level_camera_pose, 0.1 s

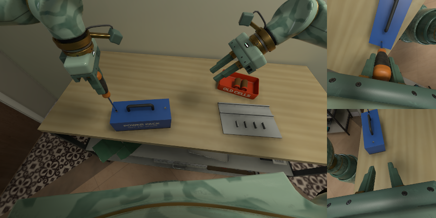R 177 293 329, -65 76 -6, -9 0 100, 30. L -190 286 267, -2 100 0, 17 0 -99, 29. Base. Camera 522, 0 84 54, 100 0 0
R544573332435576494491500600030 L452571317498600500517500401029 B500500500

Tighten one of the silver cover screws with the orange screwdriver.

R544573333 L452573317500600500468500405000
